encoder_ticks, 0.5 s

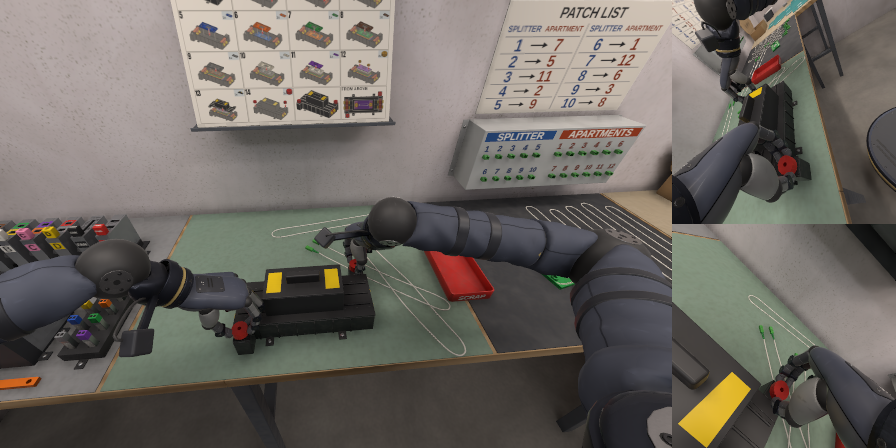R joints 68 57 -70 124 46 -85 69, 509 -218 70, 0 -1 -100, 100 -10 0, 19, tips 15 29 124, 24 64 125, 6 63 125, -10 41 63, -21 39 57. L joints 89 43 -94 114 96 -50 -16, 437 43 69, 0 1 -100, -10 99 1, 20, tips 14 -32 123, 23 -67 125, 6 -67 124, -10 -40 63, -21 -39 57. Torso joints 646. Base. Head -20 39. Camera 131 -30 519, 73 -27 -62, -35 -94 0
2819,2696,1251,3461,2571,1085,2838,19,15,29,124,24,64,125,6,63,125,-10,41,63,-21,39,57,3059,2533,974,3350,3144,1479,1869,20,14,-32,123,23,-67,125,6,-67,124,-10,-40,63,-21,-39,57,646,0,0,2048,1816,2488

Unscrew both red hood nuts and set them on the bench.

2818,2787,1267,3367,2896,1382,2187,4,16,46,119,23,54,122,6,55,122,-10,41,59,-21,40,54,3064,2515,964,3506,2691,1341,2678,5,17,-46,118,22,-59,123,6,-59,122,-10,-40,58,-20,-40,54,645,0,0,2048,1816,2488
